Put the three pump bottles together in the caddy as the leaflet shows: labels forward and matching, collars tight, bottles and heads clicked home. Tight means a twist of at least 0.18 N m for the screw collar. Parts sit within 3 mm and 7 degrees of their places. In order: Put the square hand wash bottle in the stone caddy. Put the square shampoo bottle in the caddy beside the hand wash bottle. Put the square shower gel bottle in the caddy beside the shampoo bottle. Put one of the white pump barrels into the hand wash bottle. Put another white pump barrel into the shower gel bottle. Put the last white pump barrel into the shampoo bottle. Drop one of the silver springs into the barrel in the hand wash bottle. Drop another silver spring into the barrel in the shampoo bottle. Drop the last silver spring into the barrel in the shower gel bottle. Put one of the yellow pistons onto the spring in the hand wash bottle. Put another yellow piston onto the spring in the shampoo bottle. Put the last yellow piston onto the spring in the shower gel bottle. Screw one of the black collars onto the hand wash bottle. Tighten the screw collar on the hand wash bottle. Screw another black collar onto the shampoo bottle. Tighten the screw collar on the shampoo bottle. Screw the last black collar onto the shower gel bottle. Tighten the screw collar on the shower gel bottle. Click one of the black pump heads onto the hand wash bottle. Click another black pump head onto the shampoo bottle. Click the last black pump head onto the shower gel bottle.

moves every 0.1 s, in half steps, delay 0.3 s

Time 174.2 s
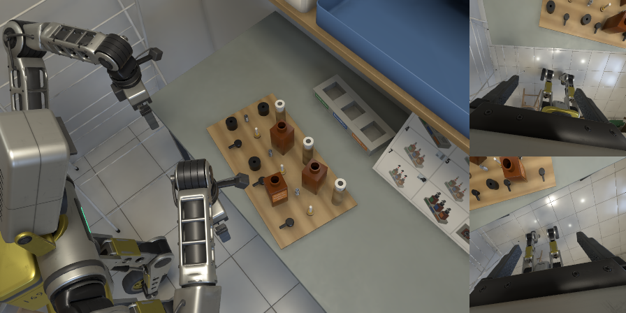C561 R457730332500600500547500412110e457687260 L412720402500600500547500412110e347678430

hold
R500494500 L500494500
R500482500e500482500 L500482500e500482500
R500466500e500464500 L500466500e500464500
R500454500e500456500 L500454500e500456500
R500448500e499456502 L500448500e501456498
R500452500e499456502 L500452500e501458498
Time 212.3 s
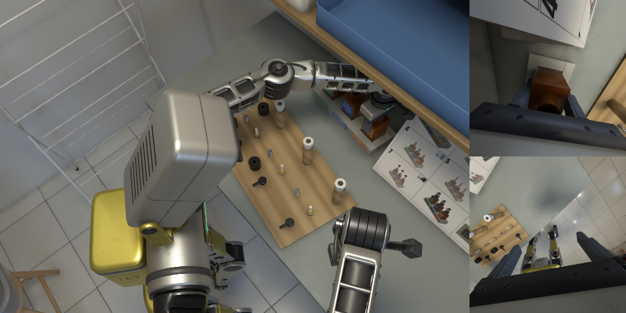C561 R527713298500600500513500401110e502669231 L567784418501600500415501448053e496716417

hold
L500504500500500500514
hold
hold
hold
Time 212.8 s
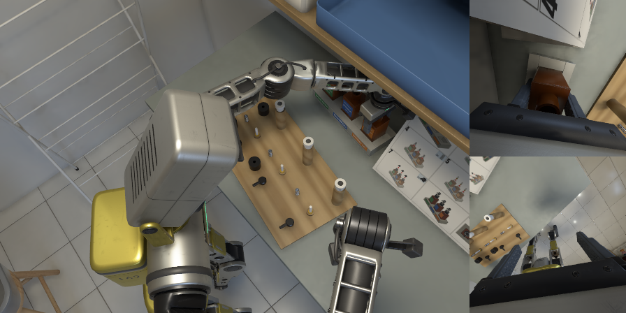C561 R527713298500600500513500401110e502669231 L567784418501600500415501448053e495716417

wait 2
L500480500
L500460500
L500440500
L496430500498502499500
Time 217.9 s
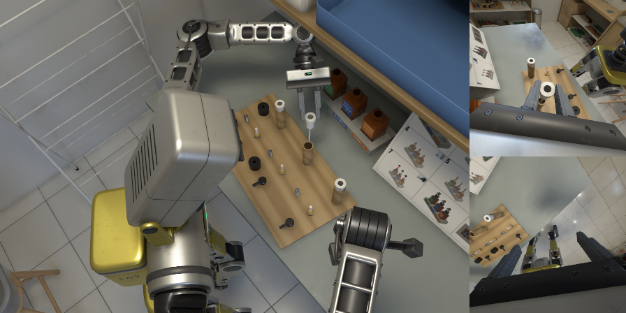C561 R527713298500600500513500401110e502669231 L517741402504562421400500494027e443710450

L561496624503436499500
L558492625503438499500
L551488621502440501500
L541486606500448500500
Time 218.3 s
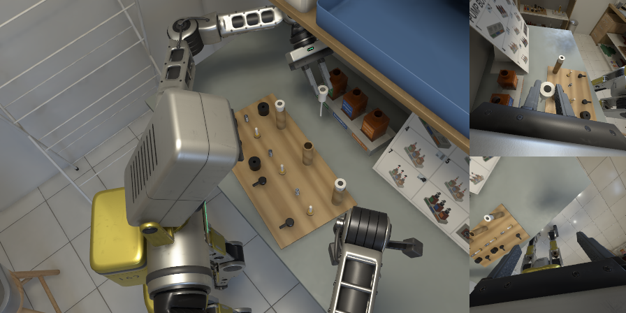C561 R527713298500600500513500401110e502669231 L529738423536561430411500454027e437709451

L533488585501458498500
L523492561501470498500
Re498500499 L515494538500480500500e504492500
L508498518
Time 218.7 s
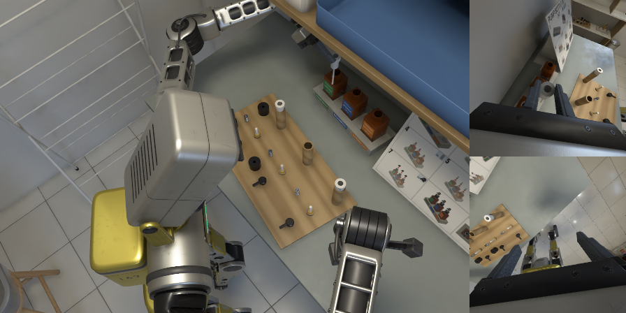C561 R527713298500600500513500401110e502669231 L539736449562561452439500421027e437708451

L502498505
hold
hold
hold
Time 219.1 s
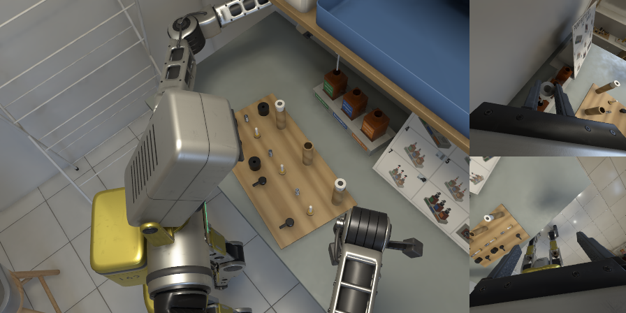C561 R527713298500600500513500401110e502669231 L543735458570561463453500412027e438707451

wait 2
L499520502
L499540502
L500558504496498503500
L502566505491498504500
L503564504487500507500
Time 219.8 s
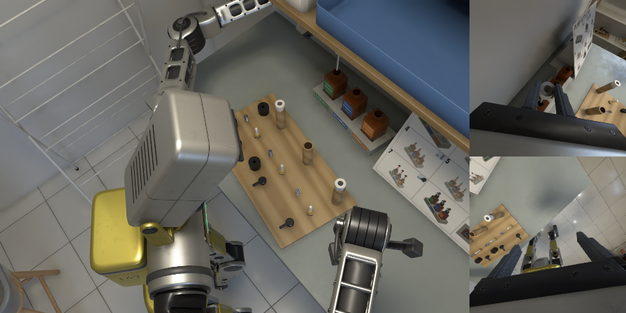C561 R527713298500600500513500401110e502669231 L543736458569561462452500412027e438708451

L501554503486500508500
L500544500489500508500
L500536500493500505500
L502524501496500503500
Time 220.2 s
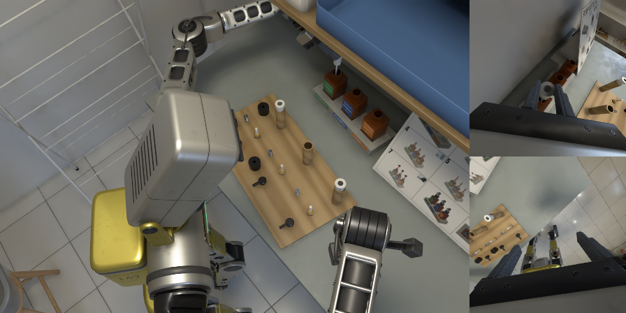C561 R527713298500600500513500401110e502669231 L543750459568561459453493412027e441710451

L503516504
L500512500507500495500
L497514496516500493500
L497508498512500495500
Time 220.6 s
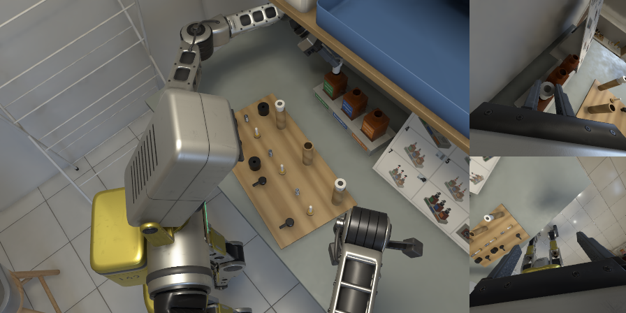C561 R527713298500600500513500401110e502669231 L543758459565561455453486413027e444713450

hold
hold
hold
L499512497507500495500
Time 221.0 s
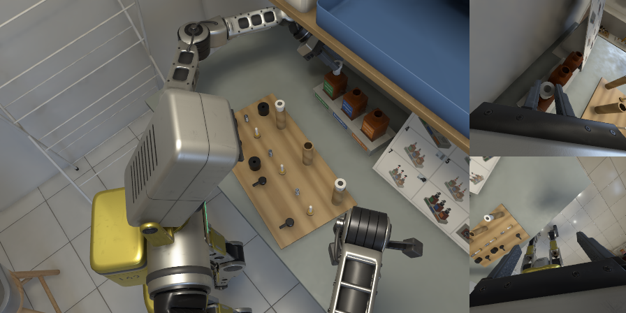C561 R527713298500600500513500401110e502669231 L543760459568561459453494412027e442713450

L497524496513500493500
L497526498509500496500
L498522499504500497514
hold
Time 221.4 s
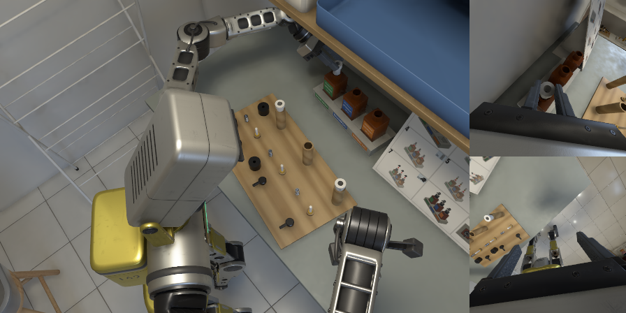C561 R527713298500600500513500401110e502669231 L543761459568561461453496412027e441713450

L500504500
L500500500
hold
hold
